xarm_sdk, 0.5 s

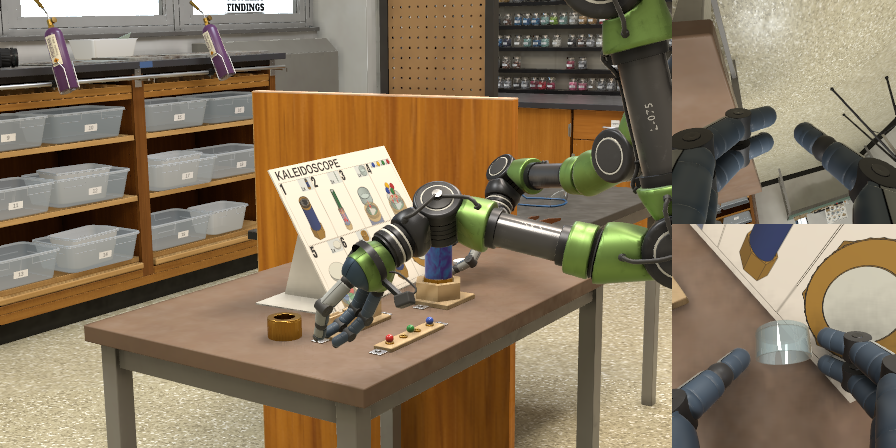R 670 -244 35, 54 52 -66, 82 -50 28, 52, tips 0 -35 145, 12 34 147, -12 34 146. L 409 423 92, 47 29 -84, -2 95 31, 14, tips 0 17 145, 12 -14 147, -12 -15 147. Base. Camera -581 1553 540, 64 -74 -19, -76 -65 -2
right.set_servo_cartesian([669.9, -244.2, 35.2, 157.1, -44.0, 75.0])
right.set_gripper_position(349)
right.move_thumb(0.0, -35.2, 145.5)
right.move_index(11.5, 33.6, 146.7)
right.move_middle(-11.5, 33.6, 146.3)
left.set_servo_cartesian([409.2, 422.8, 92.3, 159.5, 26.8, 171.7])
left.set_gripper_position(95)
left.move_thumb(0.0, 16.5, 145.4)
left.move_index(11.5, -14.4, 146.6)
left.move_middle(-11.5, -15.0, 146.5)
base.move(0.0, 0.0, 0.0)

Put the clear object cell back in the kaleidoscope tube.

right.set_servo_cartesian([677.6, -238.0, 26.6, 157.0, -44.0, 75.0])
right.move_thumb(0.0, -35.8, 145.3)
right.move_index(11.5, 33.6, 146.6)
left.set_gripper_position(94)
left.move_thumb(0.0, 16.0, 144.6)
left.move_index(11.5, -14.5, 146.5)
left.move_middle(-11.5, -15.1, 146.5)
base.move(0.1, 0.3, 0.0)
